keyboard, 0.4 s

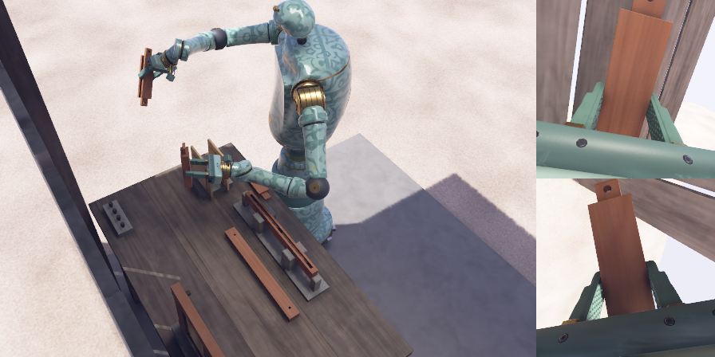R -445 1174 1569, -74 67 7, -58 -58 -58, 50. L -242 1280 1168, -97 -19 -13, -13 0 99, 49. Base. Camera 2388, 3 75 66, 100 -4 0

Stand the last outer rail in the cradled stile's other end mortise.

R> x10 L> x10 B -32 39 5.2
